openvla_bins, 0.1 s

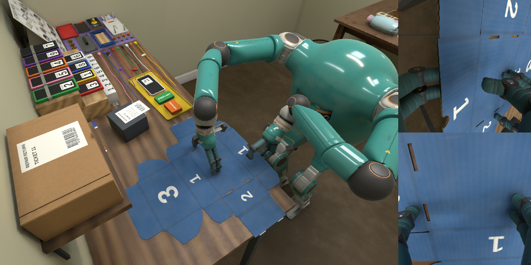R 21 88 886, 2 67 74, 54 62 -57, 121, tips 0 -70 146, 12 68 147, -12 68 146. L 195 95 874, -51 77 37, -67 -9 -74, 40, tips 0 29 129, 12 -29 131, -12 -29 131. Base. Camera 739, -2 -66 -75

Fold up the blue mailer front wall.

128 128 128 128 128 128 238 128 128 128 128 128 128 128 128 128 124 125 120 128 128 128 79 128 128 128 128 128 128 128 128 128 128 128 128
